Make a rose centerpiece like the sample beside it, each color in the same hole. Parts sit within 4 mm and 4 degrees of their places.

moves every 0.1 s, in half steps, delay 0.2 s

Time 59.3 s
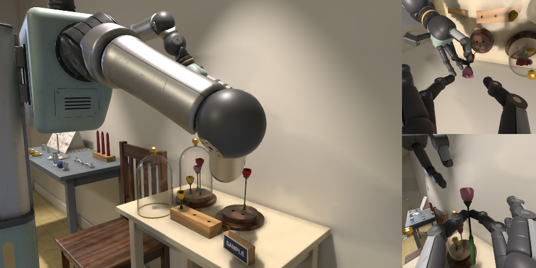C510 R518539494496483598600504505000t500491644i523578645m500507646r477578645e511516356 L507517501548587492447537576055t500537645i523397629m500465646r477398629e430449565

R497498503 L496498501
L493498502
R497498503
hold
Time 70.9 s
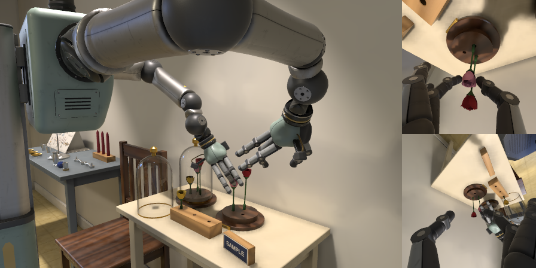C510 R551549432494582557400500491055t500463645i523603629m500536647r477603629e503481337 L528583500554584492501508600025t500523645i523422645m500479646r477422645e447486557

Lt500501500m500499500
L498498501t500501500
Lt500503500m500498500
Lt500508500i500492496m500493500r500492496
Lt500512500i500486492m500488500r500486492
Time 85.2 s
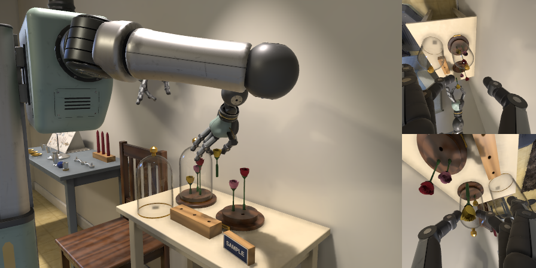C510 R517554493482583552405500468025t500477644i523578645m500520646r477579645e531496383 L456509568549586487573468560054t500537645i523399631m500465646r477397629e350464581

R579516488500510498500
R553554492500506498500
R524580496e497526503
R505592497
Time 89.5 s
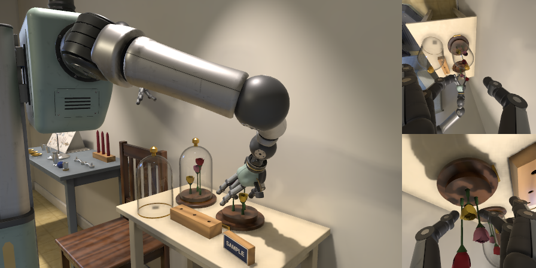C510 R537591490485583554403498475041t500470645i523583642m500528646r477585642e527509382 L456509568549586487573468560054t500537645i523399631m500465646r477397629e350464581

R465424485500494500500i500508495
R442432500500486500500i500505497m500502500
R415444520500480500500i500505496r500504496
R396452536500478500500t500499500
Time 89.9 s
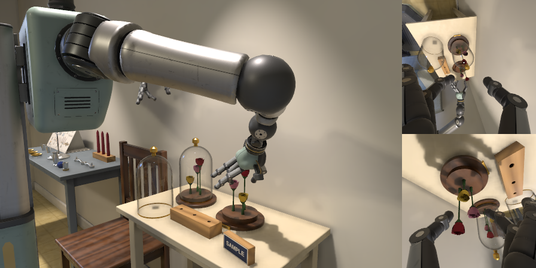C510 R534576485485583554403499474061t500460645i523598633m500538646r477599633e527501375 L456508567549586487573468560054t500537645i523399631m500465646r477397629e350464581

R386456544498478500500i500504496
R386456544498478500500i500504496r500504496
R385456542500478500500r500504496
R388456538500478500500e515488580
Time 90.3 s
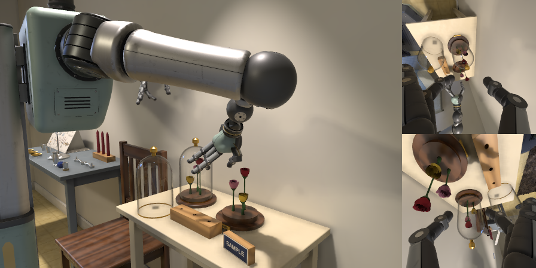C510 R513565492477583550409499459062t500459645i523599632m500539646r477599632e530500382 L456509568549586487573468560054t500537645i523399631m500465646r477397629e350464581

R389458535500478500500
R389458533500478500500
R396460528500478500500
R403460526500480500500
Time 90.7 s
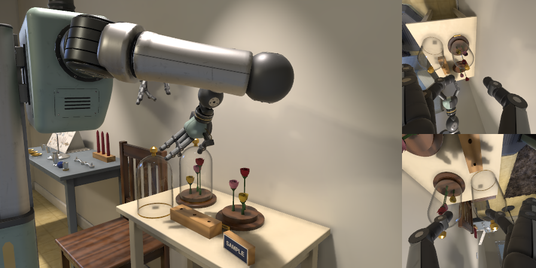C510 R488556501469584546417500445063t500459645i523600632m500539646r477599632e533498399 L456509568549586487573468560054t500537645i523399631m500465646r477397629e350464581

R423470520500486500500
R450480512500490500500
R474490504
hold
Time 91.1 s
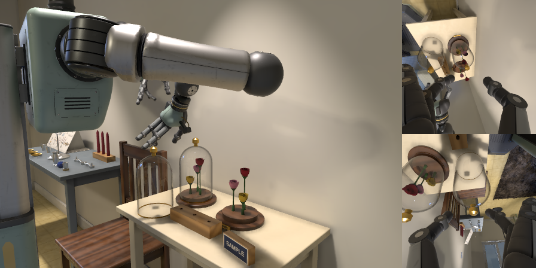C510 R467548507464584541425500434063t500459645i523600632m500539646r477599632e533496417 L456509568549586487573468560054t500537645i523399631m500465646r477397629e350464581

R501498496
hold
Re500494500
Re505468495
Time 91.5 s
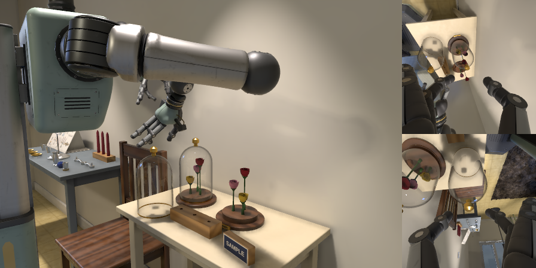C510 R464547508463584540426500432063t500459645i523600632m500539646r477599632e532495421 L456509568549586487573468560054t500537645i523399631m500465646r477397629e350464581

Re505448495
Re505436495
Re503434497
Re498436500
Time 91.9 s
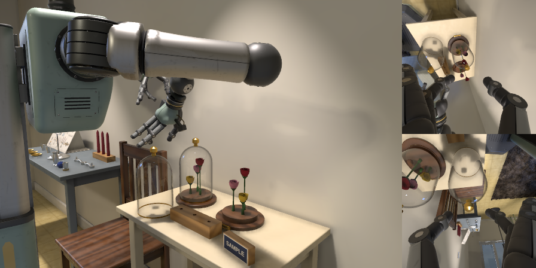C510 R464547508463584540426499432063t500459645i523599632m500539646r477599632e533489420 L456509568549586487573468560054t500537645i523399631m500465646r477397629e349464581

R500498498e496434501
Re493436502
R501498496e491438502
Re491454504
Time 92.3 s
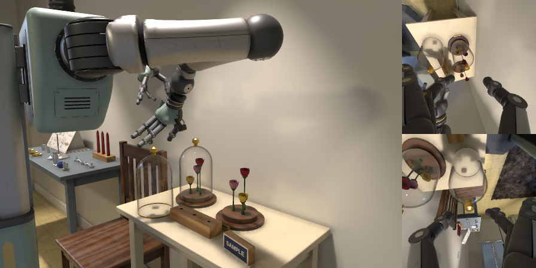C510 R464547508463584540426500432063t500459645i523599632m500539646r477599632e533474420 L456509568549586487573468560054t500537645i523399631m500465646r477397629e350464581

hold
hold
hold
hold
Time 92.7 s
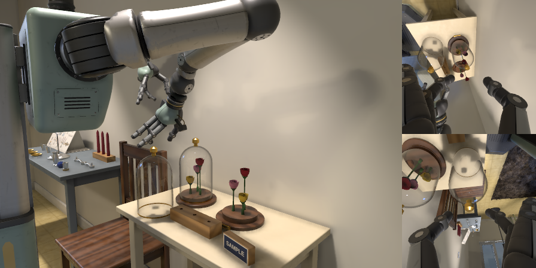C510 R464547508463584540427500432063t500459645i523599632m500539646r477599632e531464420 L456509568549586487573468560054t500537645i523399631m500465646r477397629e350464581

R487510509t500503500i500503497m500497500r500504497
R474522522t500505500m500495500
R468530529
R471532528t500505500m500495500e488516551
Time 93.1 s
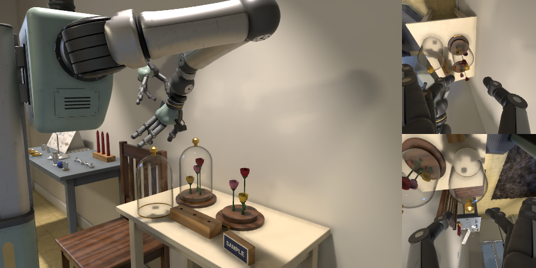C510 R463548509463584540427500432062t500459645i523599632m500539646r477599632e531465422 L456509568549586487573468560054t500537645i523399631m500465646r477397629e350464581

R477532519t500505500m500495500e491518539
R485528511t500505500m500495500
R493516502t500505500m500495500
Rt500505500m500495500
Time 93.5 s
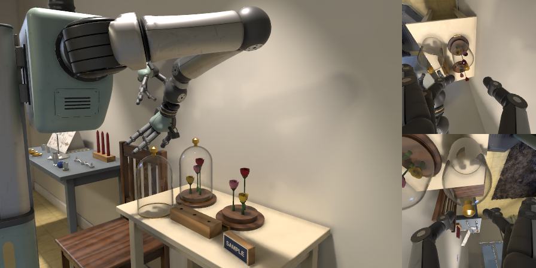C510 R457555516463584539427499432051t500464645i523599633m500533646r477603629e529469433 L456509568549586487573468560054t500537645i523399631m500465646r477397629e350464581

Rt500505500m500495500
Rt500505500m500495500
Rt500505500m500495500
Rt500505500m500496500
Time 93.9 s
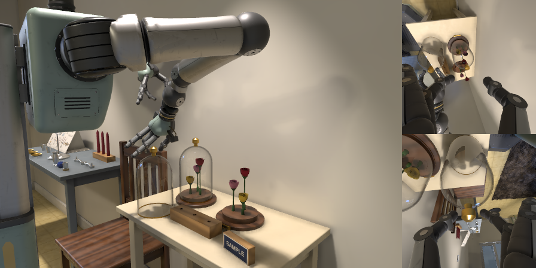C510 R457557516463584540427499432041t500470645i523599633m500528646r477603629e529471434 L456509568549586487573468560054t500537645i523399631m500465646r477397629e350464581

Rt500505500m500496500
Rt500505500m500496500
Rt500505500m500496500
Rt500505500m500496500
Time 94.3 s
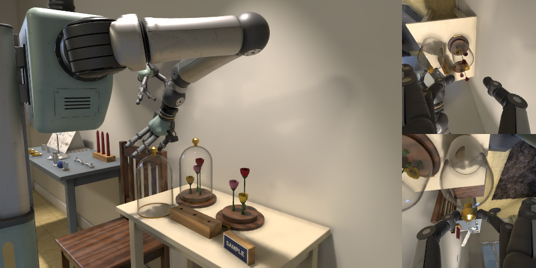C510 R457557516463584540427499432031t500475645i523599633m500523646r477603629e529471434 L456509568549586487573468560054t500537645i523399631m500465646r477397629e350464581

Rt500499500m500496500
Rt500505499m500493498r500499501
Rt500513496i500501499m500482493r500496503
Rt500521491i500498502m500472486r500494505
Rt500522491i500495504m500471486r500494505
Rt500522490i500494504m500470485r500494505
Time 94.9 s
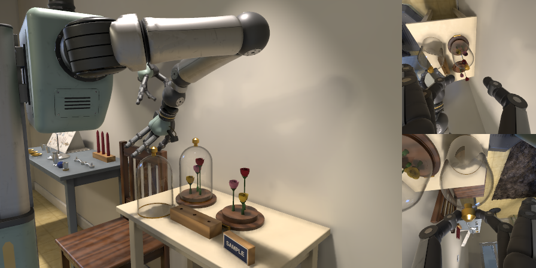C510 R457557516463584540427500432023t500478645i523599633m500519646r477602630e529471434 L456509568549586487573468560054t500537645i523399631m500465646r477397629e350464581

Rt500521491i500494504r500494505
Ri500495504r500493505
Ri500493504r500493505
hold
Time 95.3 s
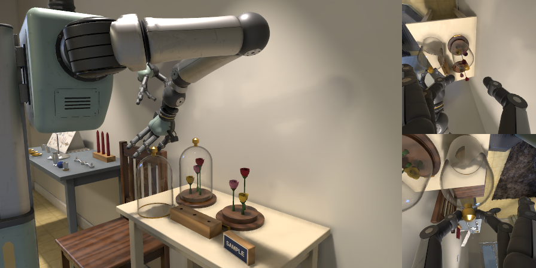C510 R457557516463584540427499432021t500479645i523592638m500518646r477595636e529471434 L456509568549586487573468560054t500537645i523399631m500465646r477397629e350464581

Ri500496502r500496503
Ri500495502r500498501
Ri500495503
Ri500495503r500501499
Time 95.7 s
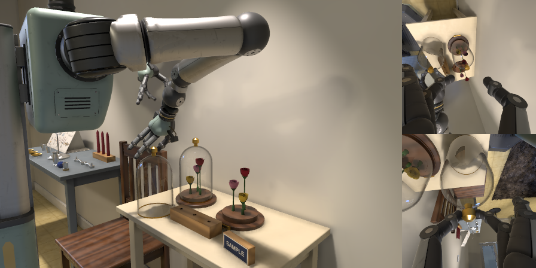C510 R457557516463584540427499432021t500479645i523585642m500518646r477589640e529471434 L456509568549586487573468560054t500537645i523399631m500465646r477397629e350464581

Ri500495502
Ri500498501
R499496496
R499492496i500499500
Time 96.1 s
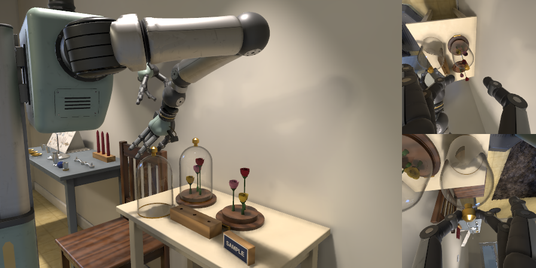C510 R457557516463584540427499432021t500479645i523581644m500518646r477584643e529471434 L456509568549586487573468560054t500537645i523399631m500465646r477397629e350464581

R499486496
R499478498
R499466498502504499500
R499450496502508499500
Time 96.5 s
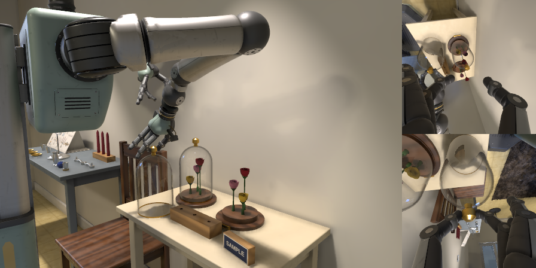C510 R456556516463584540427499432021t500479645i523577645m500518646r477584643e529471434 L456509568549586487573468560054t500537645i523399631m500465646r477397629e350464581

R499436496500514500500
R499428496500518500500
R499422494500518500500e491446485
R501416494500520500500e487440485
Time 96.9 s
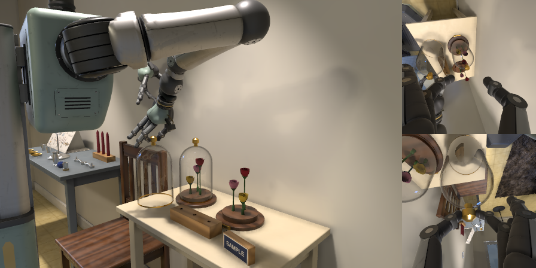C510 R456546516466584543421500438021t500479645i523577645m500518646r477584643e528465432 L456509568549586487573468560054t500537645i523399631m500465646r477397629e350464581

R503410497502522500500e484438482
R505412495500524500500e482440479
R512410493500526500500e481442475
R519412490500526500500e483446467
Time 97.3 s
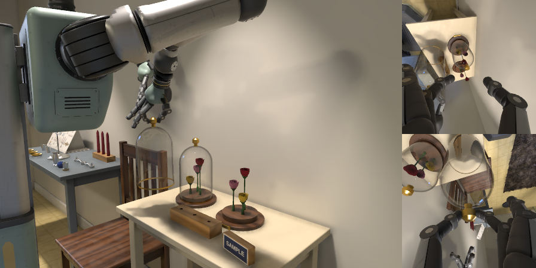C510 R457528516473584548413500451021t500479645i523577645m500518646r477584643e526452429 L456509568549586487573468560054t500537645i523399631m500465646r477397629e350464581

R530420487502526500500e485454459
R541426485502528500500e489462454
R554434482500530500500e491470451
R567444479500530500500e494480447
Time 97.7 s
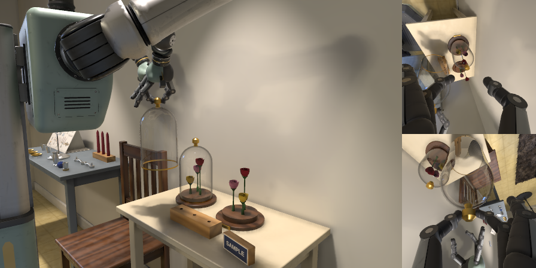C510 R462510514484584552405500470021t500479645i523577645m500518646r477584643e522441422 L456509568549586487573468560054t500537645i523399631m500465646r477397629e350464581

R577456478500530500500e499488444
R587466474500530500500e501496445
R593474471500530498500e505504448
R597482472500530498500e506510452
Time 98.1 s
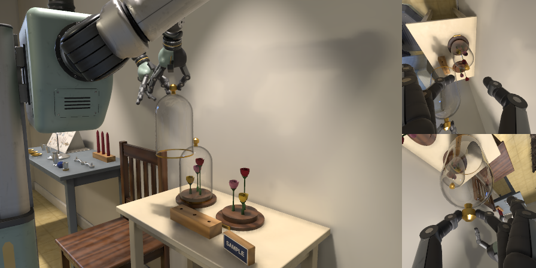C510 R475501511494584554401499490021t500479645i523577645m500518646r477584643e521436410 L456509568549586487573468560054t500537645i523399631m500465646r477397629e350464581

R597490472500530500500e505512456
R597492472500530500500e506514460
R595494472500530498500e504514466
R591496473500530498500e504512474
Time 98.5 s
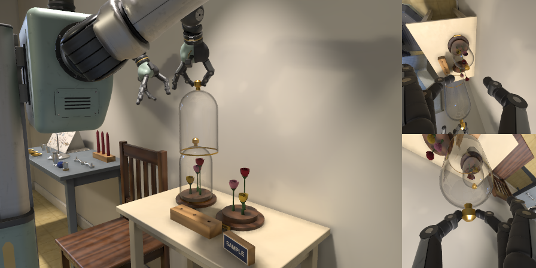C510 R497497505506584554401499513021t500479645i523577645m500518646r477584643e522438399 L456509568549586487573468560054t500537645i523399631m500465646r477397629e350464581

R587500474500530498500e503510480
R576502477500528498500e503508486
R564512481500528500500e503508495
R551520484500526500500
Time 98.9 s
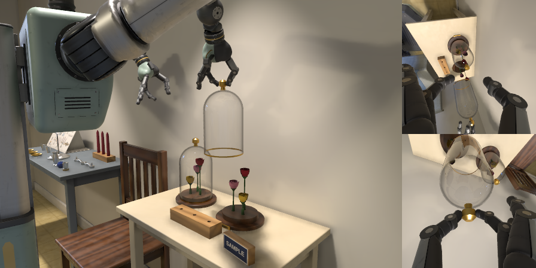C510 R520498499520584551407499537021t500479645i523577645m500518646r477584643e523441392 L456509568549586487573468560054t500537645i523399631m500465646r477397629e350464581

R540534487500524498500
R529546491500524498500
R518560492500522498500
R508570494502520500500
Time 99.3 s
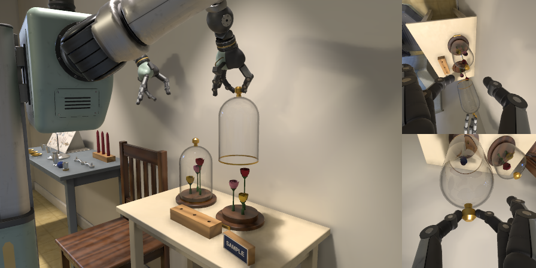C510 R531505497529584546416499554021t500479645i523577645m500518646r477585643e524443391 L456509568549586487573468560054t500537645i523399631m500465646r477397629e350464581

R501578496502518500500e514524528
R499584498500516500500
R499582498500510498500
R497578497
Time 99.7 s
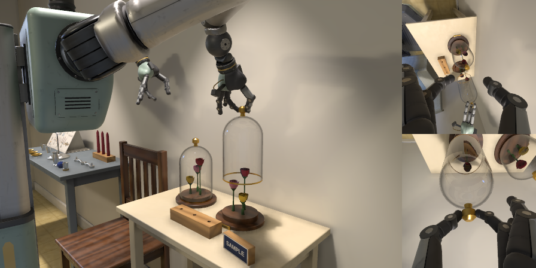C510 R534522496536584542425499566021t500479645i523577645m500518646r477585643e527448396 L456509568549586487573468560054t500537645i523399631m500465646r477397629e350464581

R497568495
R497558495500500500500e510530511
R497542495e506522510
R497530497e504516507
